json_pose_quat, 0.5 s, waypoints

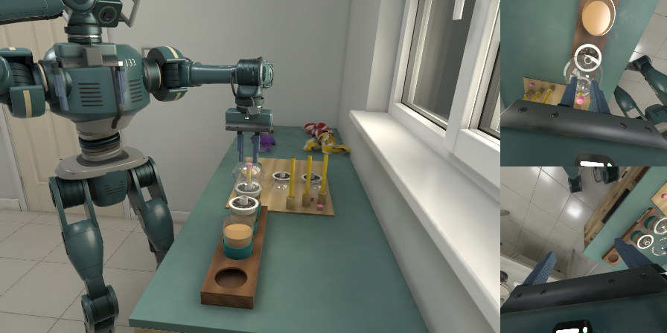R 350 -122 392, 0 0 -100, 0 100 0, 110. L 512 186 241, -1 0 -100, -74 -67 1, 25. Base. Camera 1137 -350 530, -71 61 -36, 65 76 1
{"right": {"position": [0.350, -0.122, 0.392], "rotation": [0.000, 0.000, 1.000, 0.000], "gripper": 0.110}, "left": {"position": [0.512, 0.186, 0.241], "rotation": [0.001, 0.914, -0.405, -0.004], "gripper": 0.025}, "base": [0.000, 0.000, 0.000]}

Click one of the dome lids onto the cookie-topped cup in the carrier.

{"right": {"position": [0.350, -0.121, 0.392]}, "left": {"position": [0.521, 0.167, 0.199], "rotation": [0.002, 0.914, -0.406, -0.002], "gripper": 0.000}}
